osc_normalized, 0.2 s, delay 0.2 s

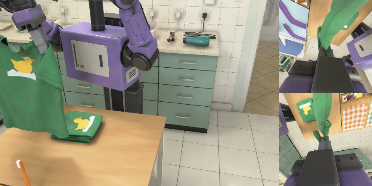R 490 -78 1259, -2 11 -99, 97 23 0, 3. L 448 101 1240, -11 22 -97, -88 -47 -1, 7. Base. Camera 964 724 1504, -76 -43 -49, -49 87 -2

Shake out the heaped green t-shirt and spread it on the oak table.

[0.000, 0.000, 0.000, 0.000, 0.000, 0.000, 0.99, 0.000, 0.000, 0.000, 0.000, 0.000, 0.000, 1.00, 0.003, 0.000, 0.165]
